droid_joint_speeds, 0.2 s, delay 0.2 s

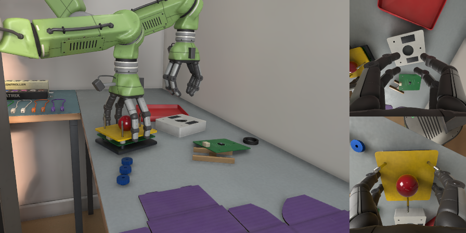R joints -48 3 15 81 138 123 38, 347 103 44, 0 0 -100, -85 52 0, 110, tips 19 -64 147, 18 62 147, -18 62 147, -18 -64 147. L joints 14 -6 31 86 59 -146 -91, 456 288 127, 0 0 -100, 72 69 0, 42, tips 18 34 147, 18 -24 147, -18 -24 147, -18 22 147. Torso joints 776. Base. Camera 632 -545 270, -22 94 -26, 97 24 4

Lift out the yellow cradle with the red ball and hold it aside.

[0.00, 0.00, 0.00, 0.00, 0.00, 0.00, 0.00, 0.24, 0.000, 0.000, 0.000, 0.000, 0.000, 0.000, 0.000, 0.000, 0.000, 0.000, 0.000, 0.000, 0.00, 0.00, 0.00, 0.00, 0.00, 0.00, 0.00, 0.83, 0.000, 0.000, -0.007, 0.000, 0.040, -0.012, 0.000, 0.040, -0.012, 0.000, -0.030, -0.013, 0.000, 0.000, 0.000, 0.00]
